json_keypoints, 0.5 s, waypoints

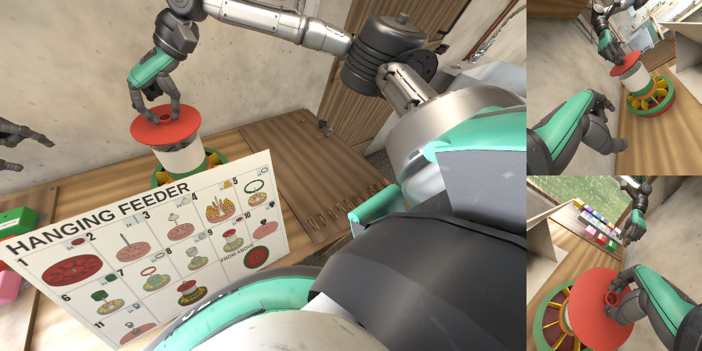R 513 -36 264, 1 4 -100, 23 97 4, 24, tips 15 27 124, 24 66 125, 6 66 125, -10 43 56, -22 42 51. L 554 233 238, 7 -32 -95, -17 93 -33, 39, tips 15 -10 125, 15 -84 126, 6 -44 75, -10 -40 66, -22 -39 60. Base. Head -31 50. Camera 89 -40 517, 50 -33 -80, -52 -85 3
{"right": {"points": [512.0, -41.1, 383.5, 507.7, -57.8, 262.7, 517.7, -14.9, 264.5], "thumb": [14.8, 26.7, 123.9], "index": [24.0, 66.0, 125.2], "middle": [5.8, 65.6, 125.1], "ring": [-10.0, 43.3, 55.7], "little": [-22.0, 41.8, 50.6]}, "left": {"points": [546.6, 271.5, 351.3, 549.5, 260.4, 228.3, 559.5, 205.7, 247.5], "thumb": [14.7, -9.9, 124.7], "index": [15.1, -83.7, 125.6], "middle": [5.8, -43.7, 74.6], "ring": [-10.0, -40.1, 66.4], "little": [-21.6, -39.0, 59.9]}, "base": [0.0, 0.0, 0.000], "head": [-0.549, 0.878]}

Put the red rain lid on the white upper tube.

{"right": {"points": [512.7, -41.2, 360.9, 508.6, -51.0, 240.4, 515.2, -22.5, 241.4], "thumb": [15.5, 44.7, 118.9], "index": [22.0, 55.7, 122.3], "middle": [6.3, 57.0, 121.9], "ring": [-10.1, 43.5, 55.6], "little": [-21.6, 41.8, 50.5]}, "left": {"points": [546.4, 271.4, 351.5, 549.3, 260.2, 228.5, 559.3, 205.7, 247.7], "thumb": [14.8, -9.9, 124.7], "index": [15.1, -83.6, 125.6], "middle": [5.7, -43.6, 74.1], "ring": [-9.8, -40.3, 65.9], "little": [-21.5, -39.0, 59.9]}, "base": [0.1, 0.1, 0.000]}
